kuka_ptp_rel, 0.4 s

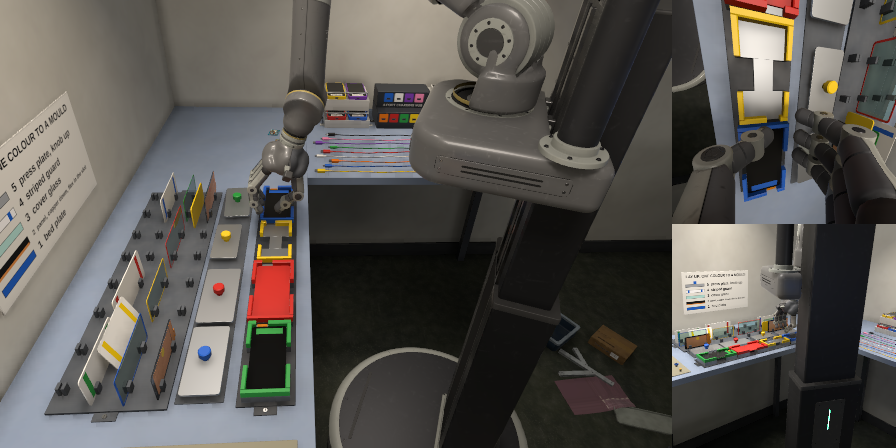R joints 19 55 5 124 -24 -18 -6, 518 -56 85, 30 13 -95, 87 36 32, 26, tips 0 -26 176, 30 23 178, 0 23 178, -30 23 178. Torso joints 989. Base. Camera 82 784 712, 24 -77 -59, -95 -32 4

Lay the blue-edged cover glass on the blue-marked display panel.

PTP_REL {A1 -16.55, A2 -1.41, A3 -1.64, A4 -0.24, A5 12.03, A6 2.41, A7 2.66}
GRIP(25.3)
